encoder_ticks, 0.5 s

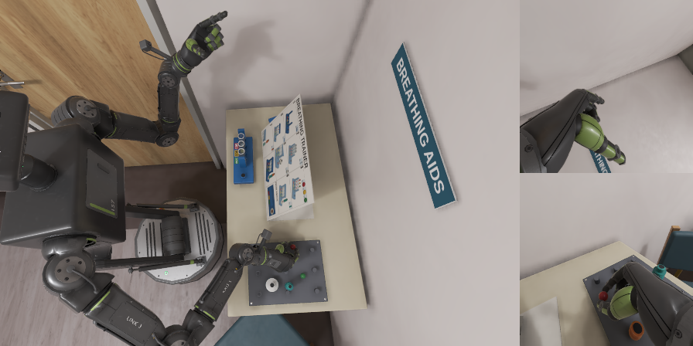R joints 52 47 -78 94 9 -59 141, 603 -249 861, 54 38 -75, 56 -83 -2, 7, tips 15 30 124, 16 61 125, 6 44 69, -9 40 61, -21 40 55. L joints 29 10 15 129 31 -34 88, 487 265 1367, 52 -64 57, -63 -74 -25, 72, tips 15 12 123, 15 -106 124, 6 -43 75, -10 -40 66, -21 -39 60. Torso joints 458. Base. Camera 497 -324 1862, 5 36 -93, 98 -21 -3
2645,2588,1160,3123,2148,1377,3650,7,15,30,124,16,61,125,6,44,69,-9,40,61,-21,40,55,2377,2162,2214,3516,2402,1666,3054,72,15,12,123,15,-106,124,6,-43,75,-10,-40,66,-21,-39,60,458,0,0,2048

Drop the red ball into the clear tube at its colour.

2697,2616,1170,3298,2230,1365,3531,0,15,36,123,16,56,124,6,44,66,-10,42,58,-21,41,54,2378,2162,2214,3515,2402,1665,3053,72,15,12,123,16,-106,124,6,-43,75,-10,-40,66,-21,-39,59,458,0,0,2048
